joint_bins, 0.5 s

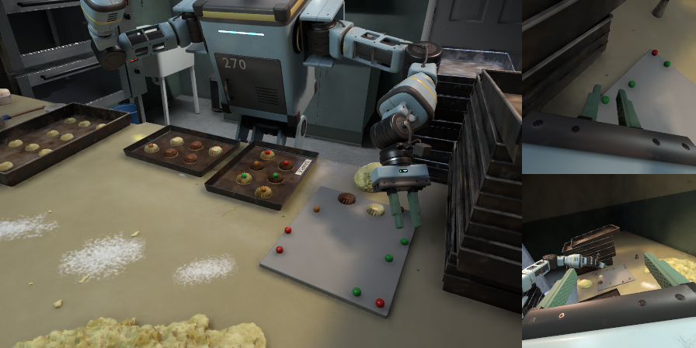R joints 93 35 -27 109 -80 59 -7, 470 -76 513, 27 96 -7, 96 -27 6, 110. L joints 89 77 -87 86 41 -42 -114, 570 631 68, 64 38 -67, 51 -86 0, 26. Torso joints 463. Base. Camera 1246 623 546, -77 -39 -51, -44 90 -1

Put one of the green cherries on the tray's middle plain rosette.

128 128 128 128 128 128 128 255 121 122 127 119 122 135 134 61 128 128 128 128
